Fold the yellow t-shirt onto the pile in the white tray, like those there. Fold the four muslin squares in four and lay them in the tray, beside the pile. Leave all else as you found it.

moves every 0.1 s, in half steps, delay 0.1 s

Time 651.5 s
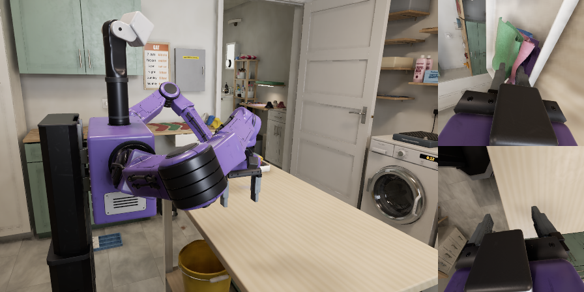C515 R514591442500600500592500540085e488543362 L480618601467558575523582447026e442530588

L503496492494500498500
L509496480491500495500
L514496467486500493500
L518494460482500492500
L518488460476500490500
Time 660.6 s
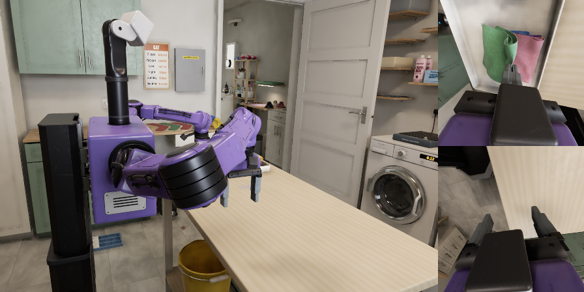C515 R514591442500600500592500540085e488543362 L477611609495597523522524405002e397551607

L498462512488492498500
L497472509
L498484506496496499500
hold
hold
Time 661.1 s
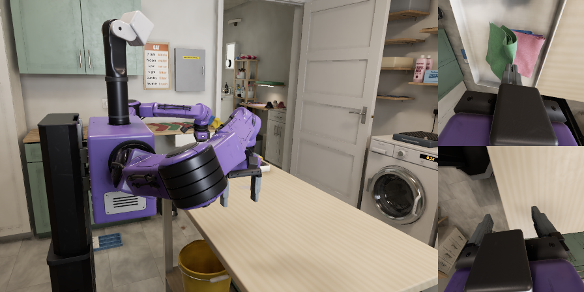C515 R514591442500600500592500540085e488543362 L476605611495598517526518405002e395551607

hold
L498492506498498499500
L496482511494498498500
L493468521491494497500
L490460528489492496500
L486454533487490495500
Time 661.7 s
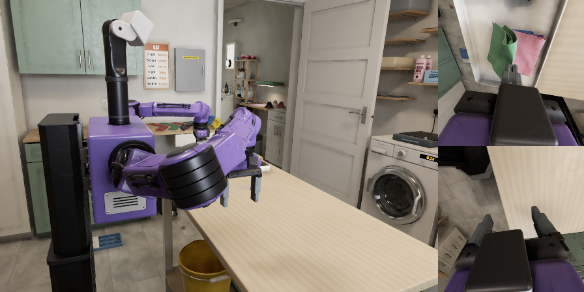C515 R514591442500600500592500540085e488543362 L476602613496599514528514405002e394551606

L486450535487490495500
L486448535487490495500
L484448535489490496500
L485448533489488496500
L485446526487488495500
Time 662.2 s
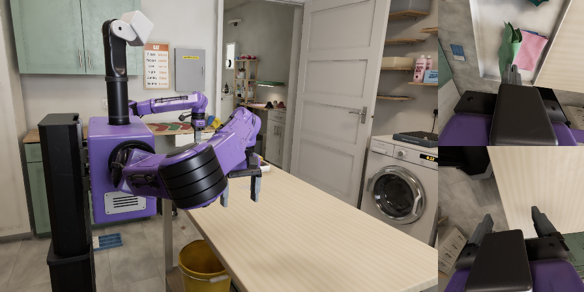C515 R514591442500600500592500540085e488543362 L473593620498600505535506406002e392552606

L494448506487490495500
L503450484485494495500
L511458462487498495500
L517466451487500495500
L519478443487500494500
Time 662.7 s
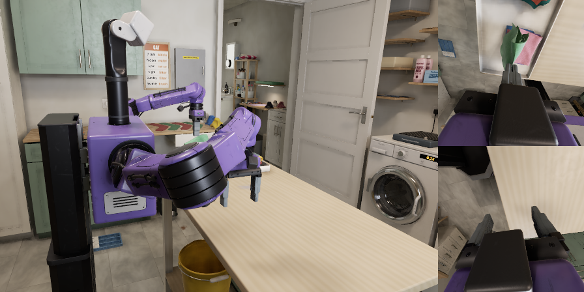C515 R514591442500600499592500540085e488543362 L472583620502600496540496408002e392549606

L521488439487500494500
L521496438489500494500e508498501
L523502438489500496500e508500501
L523506438491500497500
L523506438491500497500
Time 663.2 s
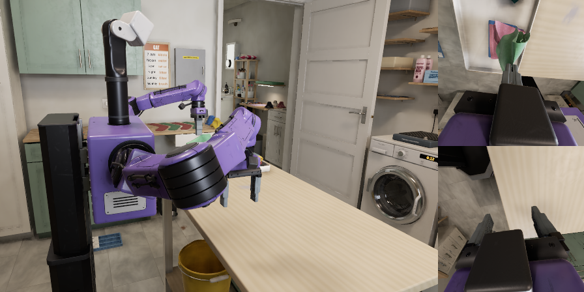C515 R514591442500600499592500540085e488543362 L477581607505599488540487409002e394547606

L523508438491500495500
L523508438491500495500
L523510438491500495500
L523510438491500497500
L523512438491500497500
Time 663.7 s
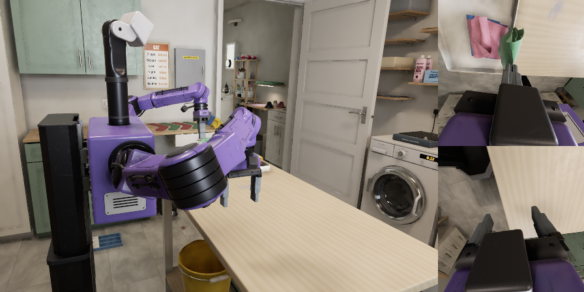C515 R514591442500600499592500540085e488543362 L481582596508598483539481410002e395546605

L523514440489500496500
L522518442489500494500
L521524444489500494500
L521530446489500494500
L522534448489500494500
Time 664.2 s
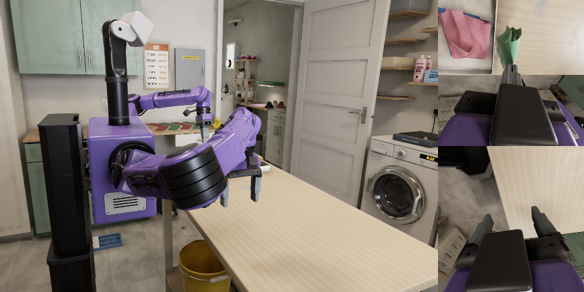C515 R514591442500600499592500540085e488543362 L486585584510597476539474411002e398545605

L517534455491500495500
L514534465491500497500
L509530474492500497500
L506524481492500497500
L504514489
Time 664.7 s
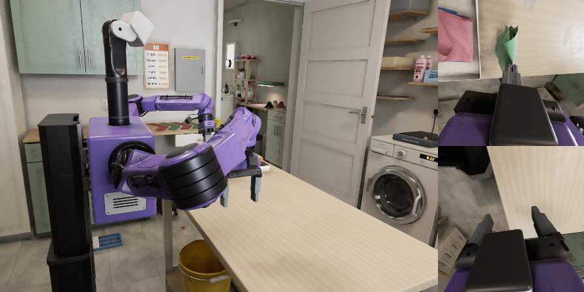C515 R514591442500600500592500540085e488543362 L489592575512595470538468413002e400545606

L502508494
hold
hold
hold
hold
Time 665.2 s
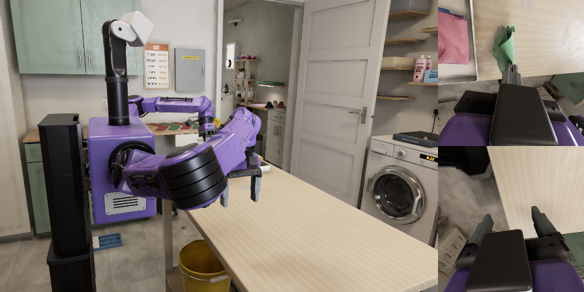C515 R514591442500600500592500540085e488543362 L490594574513594469538466414002e400546606

hold
hold
hold
hold
hold
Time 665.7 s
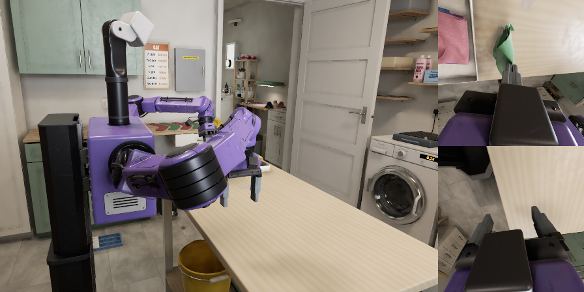C515 R514591442500600500592500540085e488543362 L490594574513594469538466414002e400546606

hold
hold
hold
hold
hold
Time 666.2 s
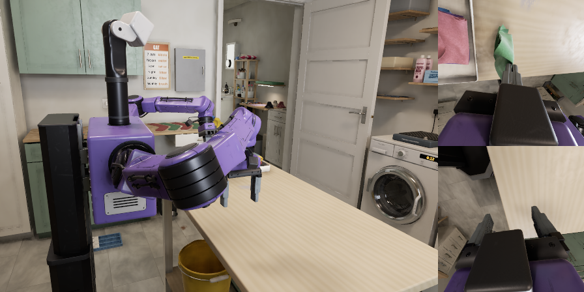C515 R514591442500600500592500540085e488543362 L490594574513594469538466414002e400546606

hold
hold
hold
hold
hold
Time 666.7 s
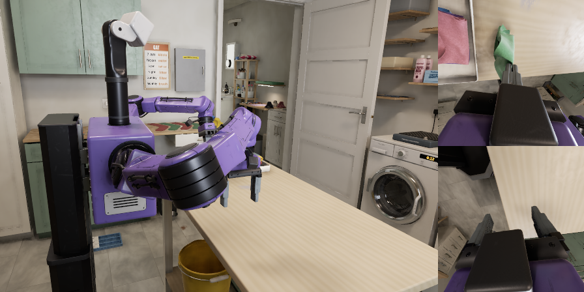C515 R514591442500600500592500540085e488543362 L490594574513594469538466414002e400546606

hold
hold
hold
hold
hold
L505498491502500501500
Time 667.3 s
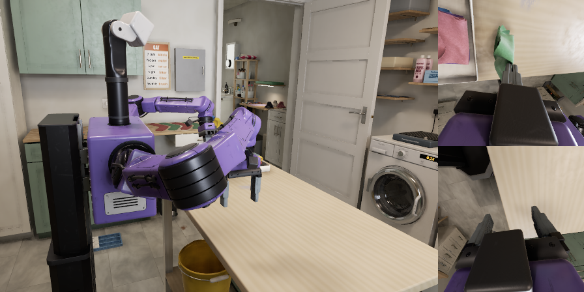C515 R514591442500600500592500540085e488543362 L490594574513594469538466414002e400546606

L512494479
L519492462506500502500e531478496
L526490450506500502500
L531490441508500503500
L532492437508500503500
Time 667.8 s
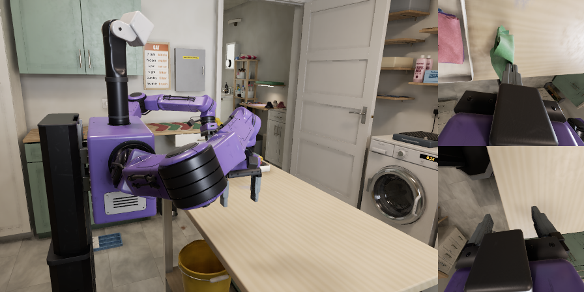C515 R514591442500600499592500540085e488543362 L493593568512595471538469413002e404542605

L534492438508500503500
L532494437508500503500
L532496437506500502500
L533498435506500502500e557468475
L533500435
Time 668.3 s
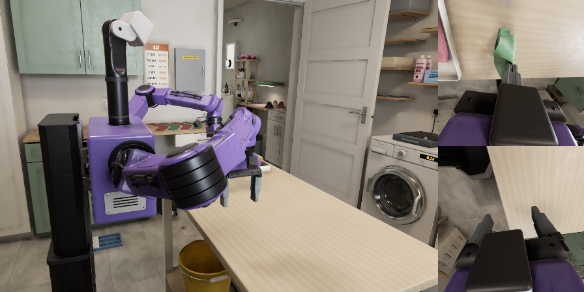C515 R514591442500600499592500540085e488543362 L500592554510597477539475411002e418532600

L533502433
L533504433
L533504433
L533506433
L533506435e553488469
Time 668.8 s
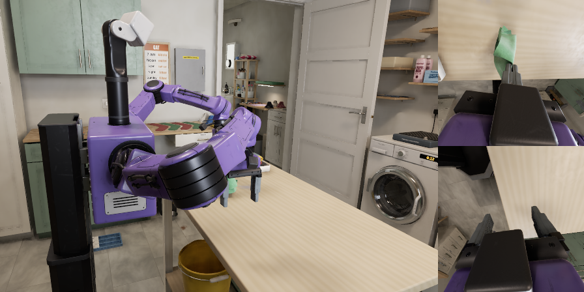C515 R514591442500600499592500540085e488543362 L507592541509597478539476411002e429527593

L533510435e553494469
L533512435497500497500e550498471
L532520437493500496500e546504476
L531526441489500494500e541514485
L528538450486500493500
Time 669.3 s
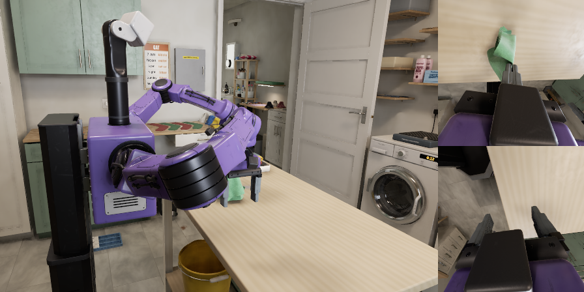C515 R514591441500600499592500540085e488543362 L513595529510597476539474411002e438526589

L523548464480500491500
L510554489479500488500
L495554513477500488500
L485550533477500488500
L479544543478500490500
